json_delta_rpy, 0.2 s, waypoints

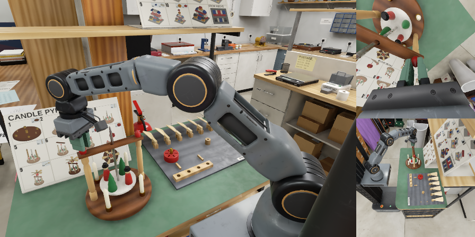R 476 404 260, 1 1 -100, -71 70 0, 12. Base. Camera -103 389 622, 78 -42 -47, -47 -88 2

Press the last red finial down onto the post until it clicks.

{"arm": {"position": {"x": -0.2, "y": 0.0, "z": 0.9}, "rotation": {"roll": -0.2, "pitch": -0.1, "yaw": 0.0}, "grip": 0.35}, "base": {"forward": 0.3, "left": 0.0, "turn_left": 0.0}}
